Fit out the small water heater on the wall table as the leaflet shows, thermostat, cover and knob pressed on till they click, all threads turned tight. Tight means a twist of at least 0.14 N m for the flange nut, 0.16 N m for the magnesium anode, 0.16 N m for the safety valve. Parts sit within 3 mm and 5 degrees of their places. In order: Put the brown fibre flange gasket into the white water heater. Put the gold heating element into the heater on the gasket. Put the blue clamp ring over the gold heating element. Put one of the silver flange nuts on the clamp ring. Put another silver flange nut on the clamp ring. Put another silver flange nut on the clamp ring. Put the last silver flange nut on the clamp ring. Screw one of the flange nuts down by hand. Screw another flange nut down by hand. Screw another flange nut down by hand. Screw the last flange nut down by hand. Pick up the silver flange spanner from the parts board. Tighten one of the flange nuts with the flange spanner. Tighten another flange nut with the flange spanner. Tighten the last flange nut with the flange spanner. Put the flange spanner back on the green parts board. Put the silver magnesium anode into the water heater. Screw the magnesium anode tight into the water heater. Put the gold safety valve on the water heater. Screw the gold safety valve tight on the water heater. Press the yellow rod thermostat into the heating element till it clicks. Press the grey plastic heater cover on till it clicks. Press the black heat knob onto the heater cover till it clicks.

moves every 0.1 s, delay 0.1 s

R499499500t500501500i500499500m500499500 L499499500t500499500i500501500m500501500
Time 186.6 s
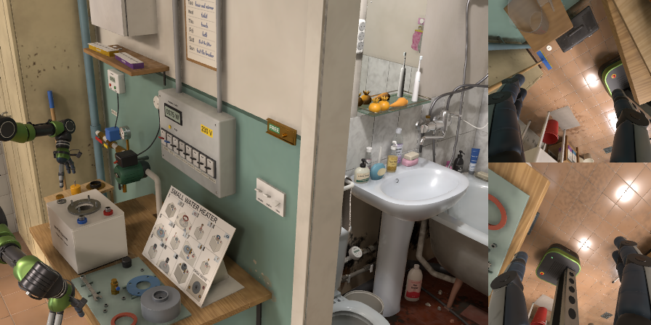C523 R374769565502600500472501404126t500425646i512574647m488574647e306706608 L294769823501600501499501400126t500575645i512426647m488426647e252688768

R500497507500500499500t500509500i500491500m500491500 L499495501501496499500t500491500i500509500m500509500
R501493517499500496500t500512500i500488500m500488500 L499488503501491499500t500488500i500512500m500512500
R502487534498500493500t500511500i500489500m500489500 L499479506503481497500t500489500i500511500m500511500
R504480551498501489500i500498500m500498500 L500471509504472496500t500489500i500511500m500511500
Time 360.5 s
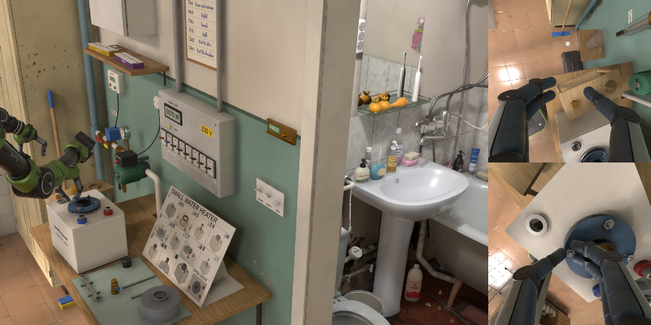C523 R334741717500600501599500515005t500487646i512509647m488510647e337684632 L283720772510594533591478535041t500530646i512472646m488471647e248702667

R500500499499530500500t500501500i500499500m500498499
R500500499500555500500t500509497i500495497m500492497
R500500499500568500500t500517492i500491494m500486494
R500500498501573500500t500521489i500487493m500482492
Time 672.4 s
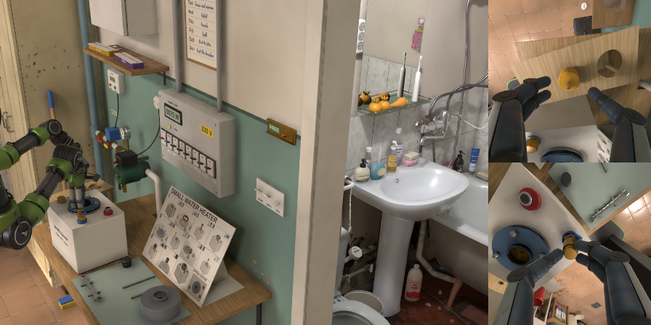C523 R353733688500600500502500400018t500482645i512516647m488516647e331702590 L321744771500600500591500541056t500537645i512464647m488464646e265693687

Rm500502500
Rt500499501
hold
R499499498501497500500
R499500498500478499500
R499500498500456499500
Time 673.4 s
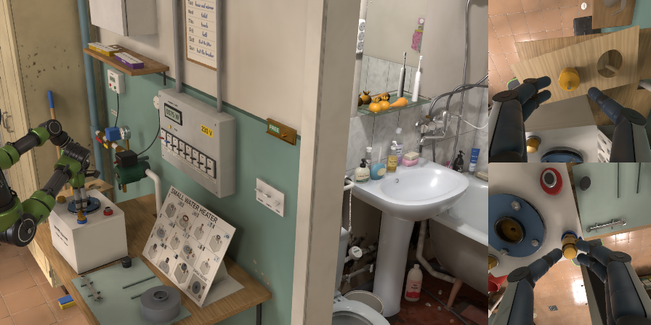C523 R352733687501600499555499416019t500481646i512518647m488518647e334701594 L321744771500600500591500541056t500537645i512464647m488464646e265693687

R500498499500450501500t500501500i500498500m500498500
R499498499500477501500t500505498i500497499m500497499
R500498499500514501500t500510495i500493497m500494497
R500499499500544501500t500511495i500492497m500492497
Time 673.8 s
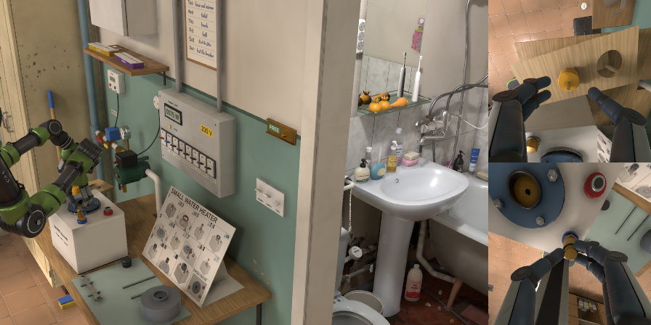C523 R352733687501600500593499463013t500484646i512515647m488514647e337699602 L321744771500600500591500541056t500537645i512464647m488464646e265693687

R501499499500563500500t500508496i500494497m500493497
R500499499501572500500t500509496i500493497m500492497
R501499499501575500500t500510496i500492497
R500498499502571500500t500509497i500494498m500494498
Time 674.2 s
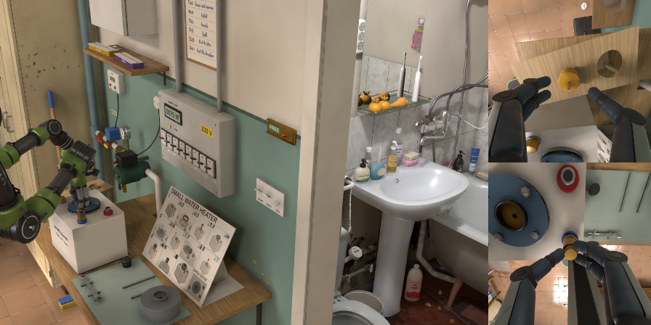C523 R352733687501600499559499420012t500485645i512514646m488514646e334701595 L321744771500600500591500541056t500537645i512464647m488464646e265693687

R500498499502551500500t500503499i500498499m500498499
R500498499502527500500t500499500i500501500m500501500
R500498499502508500500t500498500i500503500m500503500
R499498499501496500500t500497500i500503500m500503500
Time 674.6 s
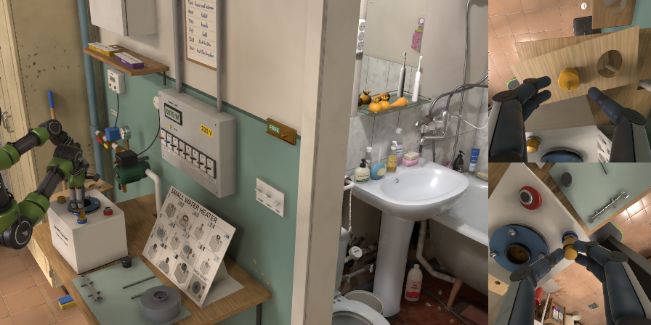C523 R352733688500600500501500400013t500484645i512514646m488514646e331702590 L321744771500600500591500541056t500537645i512464647m488464646e265693687

R499499498500476499500
R499500498500455500500i500502500m500502500
R499500499500438500500
R500499499501430500500t500504500i500496500m500496500
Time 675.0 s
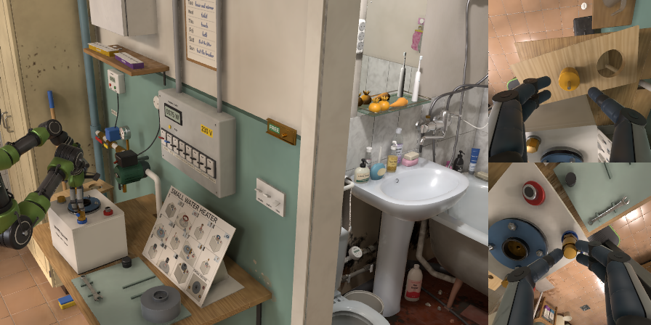C523 R352733687501600499521499402019t500481645i512517646m488517646e332702591 L321744771500600500591500541056t500537645i512464647m488464646e265693687

R499498499501427501500
R499498499501431501500t500504500m500495500
R499498499500451501500t500501500i500499500m500499500
R499498499500478501500t500505498i500497499m500498499
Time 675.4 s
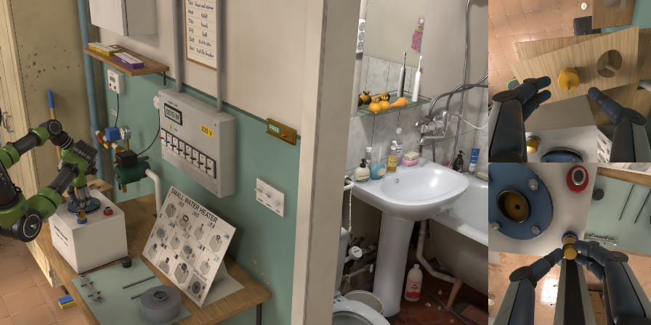C523 R352733687501600500583499444014t500484646i512515647m488514647e336700599 L321744771500600500591500541056t500537645i512464647m488464646e265693687

R500499499500514501500t500509496i500492497m500494497
R500499499500543500500t500510496i500491497m500492497
R501499499500563500500t500507497i500493497m500493497
R501499499501571500500
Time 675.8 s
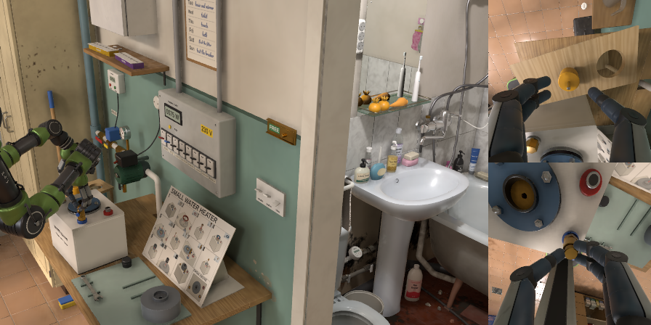C523 R352733687500600500585500447012t500485645i512514647m488514646e337700600 L321744771500600500591500541056t500537645i512464647m488464646e265693687

R501499499501574500500t500509496i500492497m500493497
R501499499502571500500t500508497i500494498m500494498
R500498499502551500500t500503499i500498499m500498499
R500498499502527500500t500499500i500501500m500501500
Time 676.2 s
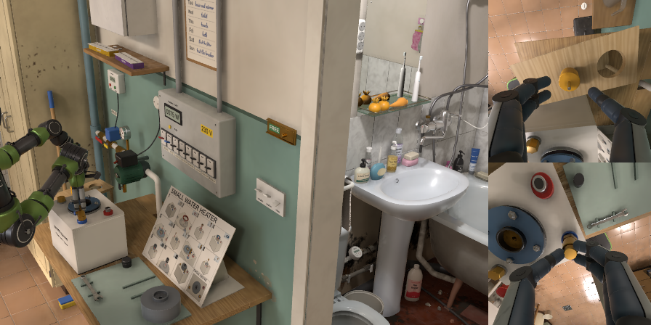C523 R352733687500600499523499403012t500485645i512514646m488513646e332702591 L321744771500600500591500541056t500537645i512464647m488464646e265693687

R500498499502508499500t500498500i500503500m500503500
R500499499501496499500t500497500i500503500m500503500
R500499498500476499500t500498500
R499500498500454500500t500499500i500502500m500502500
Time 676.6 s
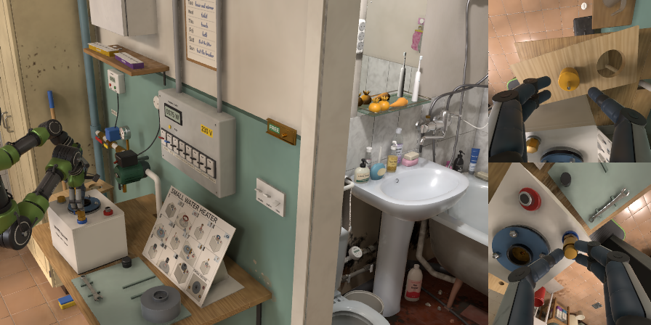C523 R352733688500600501501501400016t500483645i512516646m488515646e331703590 L321744771500600500591500541056t500537645i512464647m488464646e265693687

R499500499500438500500m500502500
R499499499500430500500t500503500i500496500m500497500
R499499499501428501500t500499500
R499498499501431501500
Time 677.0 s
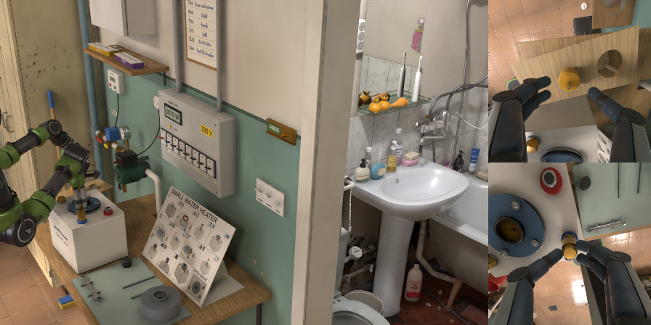C523 R352733687501600499555499417018t500482645i512517646m488517646e334701594 L321744771500600500591500541056t500537645i512464647m488464646e265693687

R499498499501451501500i500499500m500496500
R499498499500477501500t500503499i500498499m500499499
R500499499500514501500t500508498i500494498m500496499
R500499500500543500500t500513496i500490496m500493497
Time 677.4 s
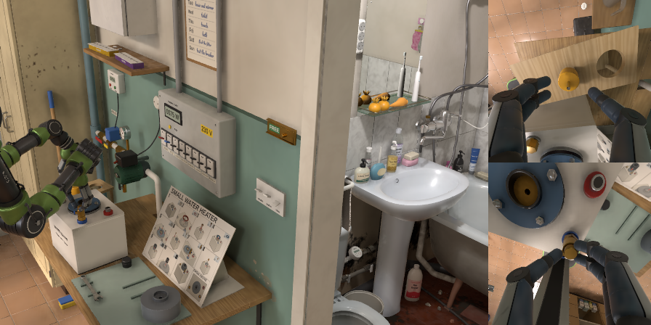C523 R352733687501600501593500462016t500481645i512515647m488513646e337699602 L322744771500600500591500541056t500537645i512464647m488464646e265693687

R500499499500563500500t500509497i500492497m500494498
R500499499500571500500i500492497m500493497
R501499499501574500500t500509497i500491497m500492497
R501499499502571500500t500507498i500493498m500494498
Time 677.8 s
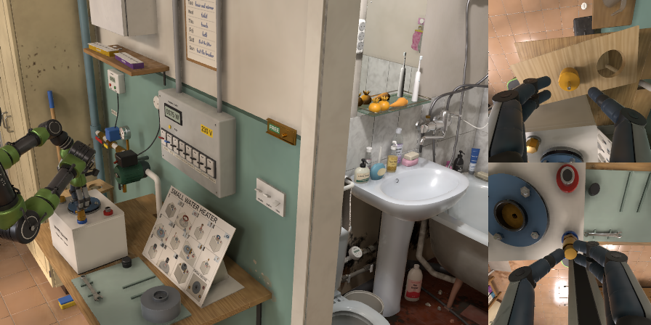C523 R352733687501600499559499419012t500485644i512514646m488513646e334701595 L321744771500600500591500541056t500537645i512464647m488464646e265693687

R500499499502551500500t500503499i500498499m500498499
R500499499502527500500t500499500i500501500m500501500
R500499499501508500500t500498500i500503500m500503500
R500499499501499500500
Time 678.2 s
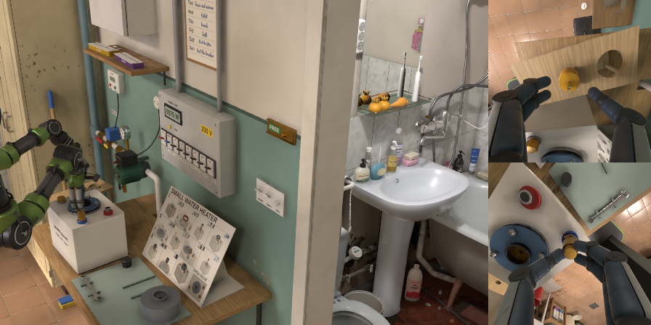C523 R352733687500600500501500400013t500484644i512514647m488514646e331702590 L321744771500600500591500541056t500537645i512464647m488464646e265693687

hold
hold
Ri500502500m500502500
Rt500499501
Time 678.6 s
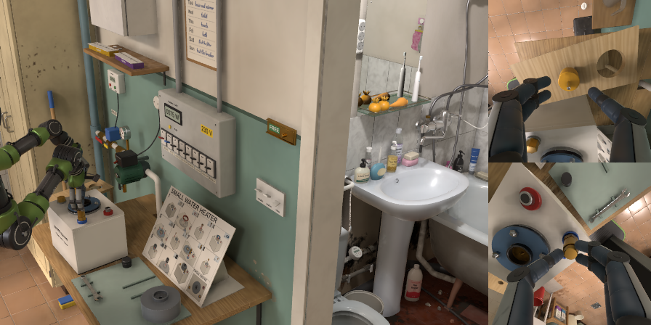C523 R352733688500600501502501400017t500482644i512517647m488516646e331703589 L321744771500600500591500541056t500537645i512464647m488464646e265693687

hold
Rt500499501m500501501
R499500498499488499500t500499500
R499500498499466499500
R499499499499446499500
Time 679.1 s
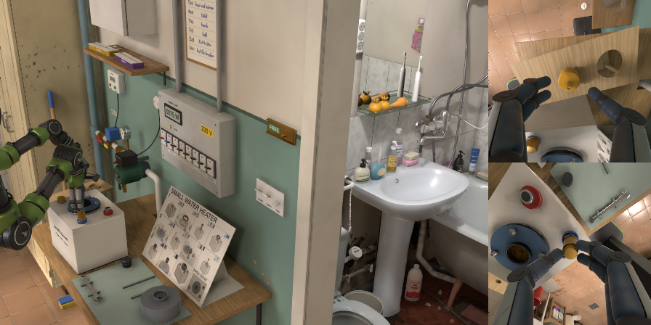C523 R352733687500600500508500400020t500481645i512518647m488518647e331703590 L321744771500600500591500541056t500537645i512464647m488464646e265693687

R500499499500434500500
R500498500500429501500t500504500i500495500m500494500
R500499499500427501500
R499498499500439502500t500504500i500495500m500494499
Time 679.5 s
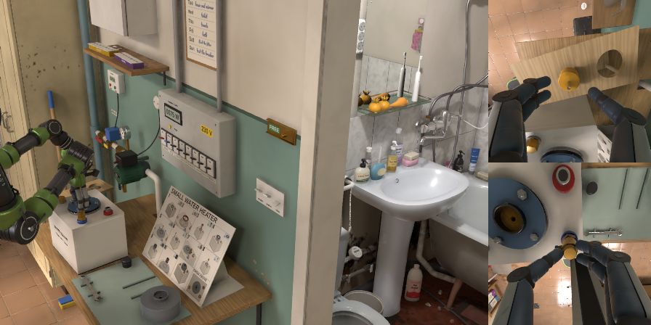C523 R352733687502600499571498429017t500482645i512516647m488516647e334701595 L321744771500600500591500541056t500537645i512464647m488464646e265693687

Rt500501500i500499500m500499499
R499498499500496501500t500505498i500497498m500496498
R500499499500530500500t500509496i500493497m500492497
R500499499500555500500t500512495i500490496m500490496
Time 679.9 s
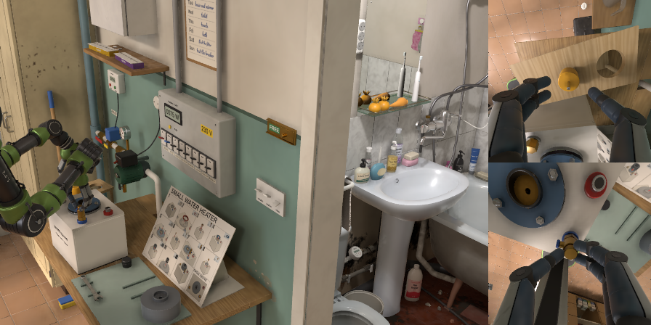C523 R352733687501600500591499459013t500484645i512514646m488514647e338699602 L321744771500600500591500541056t500537645i512464647m488464646e265693687

R500499499501568500500t500509496i500493497m500491496
R500499499501573500500t500510496i500492497m500491496
R501499499502575500500m500490496
R500499499502562500500t500505498i500496498m500495498
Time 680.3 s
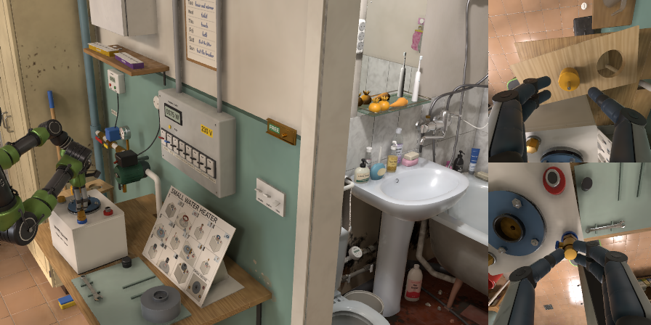C523 R352733687501600498542498409012t500485645i512513646m488513646e334701594 L321744771500600500591500541056t500537645i512464647m488464646e265693687

Rt500501500i500501500m500501500
R500498499502516499500t500499500i500502500m500502500
R500498499501503499500t500497500i500503500m500503500
R500499499500487499500
